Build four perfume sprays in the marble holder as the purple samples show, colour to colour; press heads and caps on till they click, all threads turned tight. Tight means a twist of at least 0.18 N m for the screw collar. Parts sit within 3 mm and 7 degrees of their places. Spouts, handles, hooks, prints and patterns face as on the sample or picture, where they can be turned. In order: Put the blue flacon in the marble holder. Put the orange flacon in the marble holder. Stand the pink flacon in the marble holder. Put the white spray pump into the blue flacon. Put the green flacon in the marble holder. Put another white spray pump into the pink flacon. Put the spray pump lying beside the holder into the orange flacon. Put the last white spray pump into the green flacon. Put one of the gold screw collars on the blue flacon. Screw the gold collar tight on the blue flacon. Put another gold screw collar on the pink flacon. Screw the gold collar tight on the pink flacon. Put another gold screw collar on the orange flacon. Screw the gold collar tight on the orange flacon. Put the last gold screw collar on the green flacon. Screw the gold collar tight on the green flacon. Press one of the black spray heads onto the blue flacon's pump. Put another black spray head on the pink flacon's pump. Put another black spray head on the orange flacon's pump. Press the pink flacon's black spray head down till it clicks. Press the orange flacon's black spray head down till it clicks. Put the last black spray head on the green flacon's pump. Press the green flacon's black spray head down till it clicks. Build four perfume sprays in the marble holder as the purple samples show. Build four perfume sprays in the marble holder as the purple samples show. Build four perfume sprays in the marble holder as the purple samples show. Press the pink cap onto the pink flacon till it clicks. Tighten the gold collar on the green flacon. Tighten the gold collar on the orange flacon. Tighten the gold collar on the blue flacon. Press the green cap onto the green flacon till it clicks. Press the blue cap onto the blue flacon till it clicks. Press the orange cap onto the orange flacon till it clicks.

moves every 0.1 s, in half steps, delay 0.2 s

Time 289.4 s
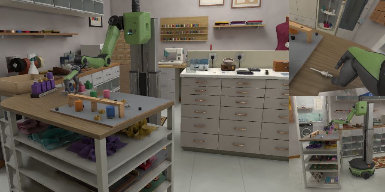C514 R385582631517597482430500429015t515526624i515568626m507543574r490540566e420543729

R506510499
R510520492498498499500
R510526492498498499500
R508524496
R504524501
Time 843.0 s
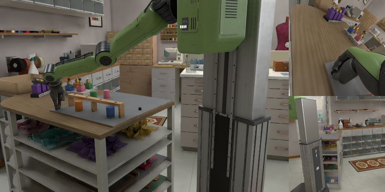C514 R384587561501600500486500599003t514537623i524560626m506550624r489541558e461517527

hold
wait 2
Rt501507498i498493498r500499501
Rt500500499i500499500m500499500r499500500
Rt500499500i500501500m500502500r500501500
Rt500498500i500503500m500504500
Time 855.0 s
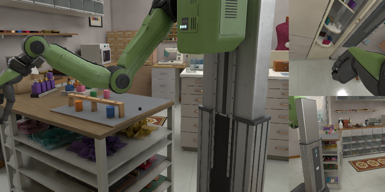C514 R400552412495600497415495448006t514536624i525557626m506557625r490537562e479535468

hold
hold
hold
B500500508
B500500523
B500500542
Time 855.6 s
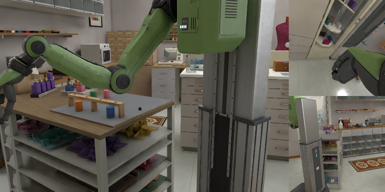C514 R401552412496600497415495448006t514536624i525557626m506557625r490537562e479536468

R504500498 B500500556
B500500566
B500500571
R505500496 B500500571
R509502487502500501500 B499500567
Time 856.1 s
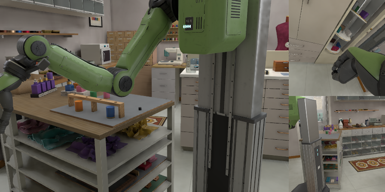C514 R413552386496600496425495434006t514536624i525557626m506557625r490537562e481535455

B500500555
B501500539
R548504453 B501500521
B497500506
R533496491 B489500499
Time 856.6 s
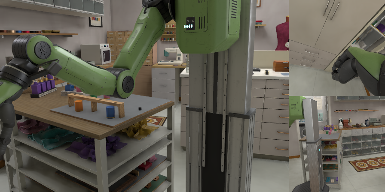C514 R429553359498600496440495420006t514536624i525557626m506557625r490537562e485533436

B479500498
B468500499
B458500499
B449500499
B442500499
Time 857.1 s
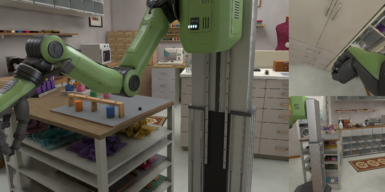C514 R434553368498600496440495420006t514536624i525557626m506557625r490537562e490533442

B435500500
B431500500
B428500500
B428501498
B428501497
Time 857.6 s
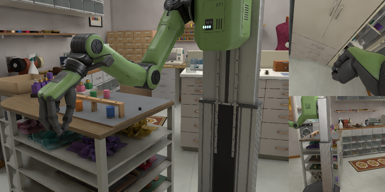C514 R452552394498600495440495420006t514536624i525557626m506557625r490537562e507534466

B430501500
B434500502
B440500502
B447500502
B456500500
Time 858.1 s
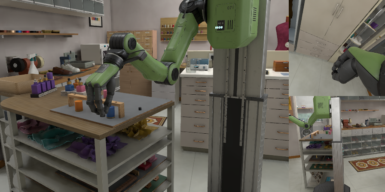C514 R473551426497600495440494420006t514536624i525557626m506557625r490537562e528536498

B466500500
B477500500
B487500500
B495500501
B495500506
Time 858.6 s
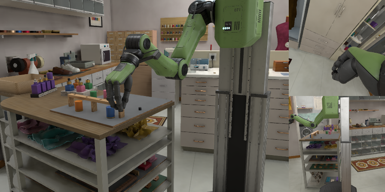C514 R482552439498600495440495420006t514536624i525557626m506557625r490537562e539533514

B491500515
B484500525
R544498475 B478500534
R547496474 B473499542
B468499551
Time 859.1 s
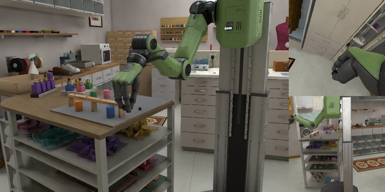C514 R490553437498600495444495418006t514536624i525557626m506557625r490537562e543533514

B464498557
R540504474 B459498562
B455497569
B451497577
R516516474 B449496581
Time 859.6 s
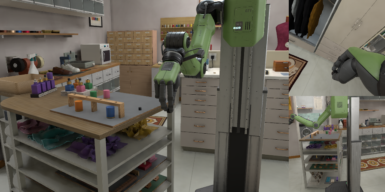C514 R525551431498600495460494409006t514536624i525557626m506557625r490537562e559533516

B447495583
R477514491 B445495585
B443495585
B442495586
B442495588
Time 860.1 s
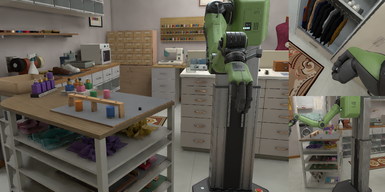C514 R579552431500600495487495401006t514536624i525557626m506557625r490537562e584531521

B442494587
B443494585
B444495582
B447495578
B449495575
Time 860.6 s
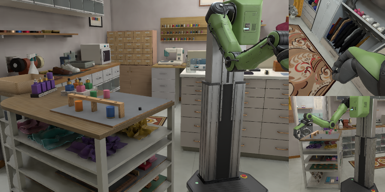C514 R635552451501600495519495402006t514536624i525557626m506557625r490537562e608532538

B452495571
B456496564
R497490515 B460496558
B463497552
B468497544
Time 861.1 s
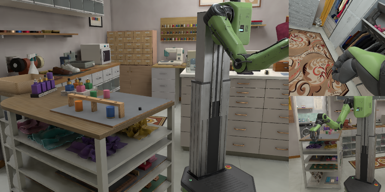C514 R672553478502600496544496410006t514536624i525557626m506557625r490537562e623533559

B473498535
B479498527
R502502497 B485499519
B490499512
R497498500
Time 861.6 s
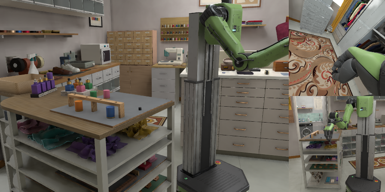C514 R688553501503600496557495418006t514536624i525557626m506557625r490537562e629533574

B496499502
B493499501
R503502500 B485499502
B478499499
B471499495
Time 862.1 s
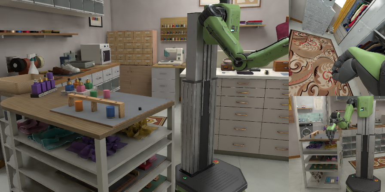C514 R689553504503600496559495419006t514536624i525557626m506557625r490537562e629534577

B464499491
B458500488
B452501488
B447501488
B441501490
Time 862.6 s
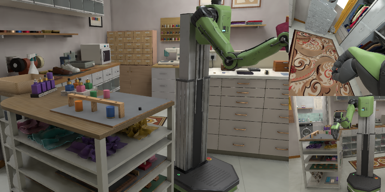C514 R680552519503600496560495420006t514536624i525557626m506557625r490537562e621533589

B437502491
B433502492
B430502494
B427502496
B425502496
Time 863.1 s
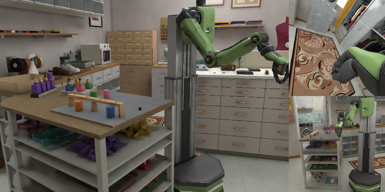C514 R658552543503600496559495419006t514536624i525557626m506557625r490537562e600533612

B423502498
B422502500
B421502501
B423502502
B424501503
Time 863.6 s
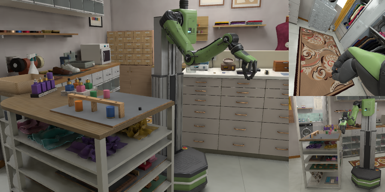C514 R632552572503600496558495419006t514536624i525557626m506557625r490537562e575533642

B425501504
B427501503
B431501502
B435501502
B439501503
